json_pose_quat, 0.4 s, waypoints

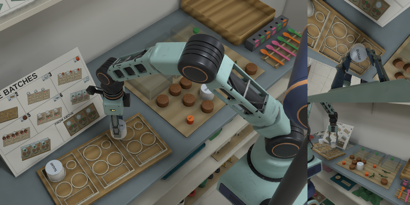R 501 233 114, -1 -1 -100, 71 -71 0, 57. Base. Camera -168 673 1251, 46 -42 -79, -67 -74 0
{"arm": {"position": [0.501, 0.233, 0.114], "rotation": [0.002, 0.924, 0.381, -0.007], "gripper": 0.057}, "base": [0.000, 0.000, 0.000]}

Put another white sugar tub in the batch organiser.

{"arm": {"position": [0.520, 0.322, 0.107], "rotation": [0.000, 0.924, 0.382, -0.004], "gripper": 0.051}}
